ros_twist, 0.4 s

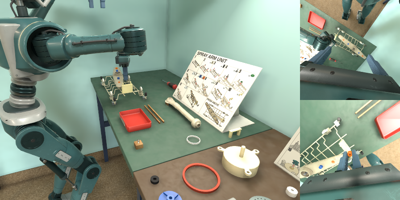R 403 -174 146, 1 -1 -100, -63 -78 0, 14. L 351 -27 493, 0 2 -100, -1 100 2, 110. Base. Camera -128 -1009 466, 58 70 -42, 77 -64 0

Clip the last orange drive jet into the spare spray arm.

right_twist: {linear: {x: 0.028, y: 0.200, z: -0.034}, angular: {x: 0.02, y: 0.00, z: 0.00}}
right_gripper: {position: 0.000}
left_twist: {linear: {x: 0.000, y: 0.000, z: 0.000}, angular: {x: 0.00, y: 0.00, z: 0.00}}
left_gripper: {position: 0.110}
cmd_vel: {linear: {x: 0.000, y: 0.000}, angular: {z: 0.000}}
